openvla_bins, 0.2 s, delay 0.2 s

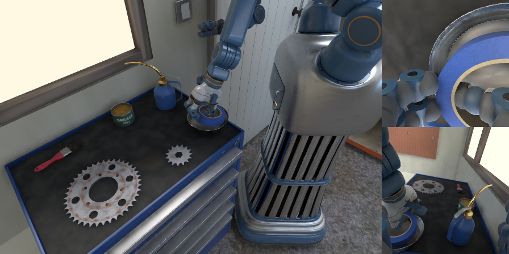R 94 -326 864, -71 56 -42, -70 -56 45, 115, tips 0 -72 116, 15 70 117, -15 70 117. L 26 -47 836, -37 78 50, 83 5 55, 11, tips 0 18 108, 15 -15 108, -15 -15 107. Camera 618, -5 -72 -70

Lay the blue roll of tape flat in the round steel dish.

128 128 128 128 128 128 255 128 128 128 128 128 128 128 128 128 127 133 133 128 128 128 0 128 128 128 127 127 128 129 127 129
